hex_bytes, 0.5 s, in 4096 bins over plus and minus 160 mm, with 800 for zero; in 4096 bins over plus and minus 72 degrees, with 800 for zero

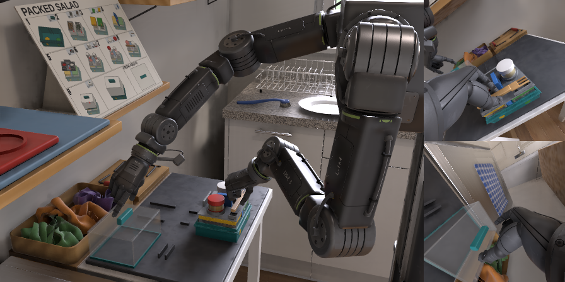R -207 552 975, -35 93 13, -33 0 -94, 48, tips 13 -2 104, 12 80 106, 5 37 63, -9 33 55, -18 33 50. L 72 585 1058, 0 98 19, 95 6 -30, 2, tips 13 -29 104, 13 -48 106, 5 -38 53, -8 -36 47, -18 -35 43. Base. Camera 684, 0 37 93, 100 -1 0

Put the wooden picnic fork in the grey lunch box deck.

8687FA8E77FD8017F96928008008008008008008008008008008008008008008007E180787880E80D7E6FE8800800800800800800800800800800800800800800800800800800
